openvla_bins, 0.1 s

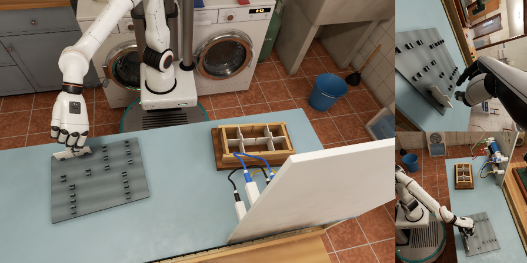R -454 47 909, -48 68 55, 41 73 -55, 1, tips 20 48 176, 30 84 178, 8 57 90, -14 54 83, -31 54 77. Camera 1733, 5 -55 -84

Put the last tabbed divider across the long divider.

120 127 132 128 131 131 3 128 128 128 128 128 128 128 128 128 128 128 128 128 128 128
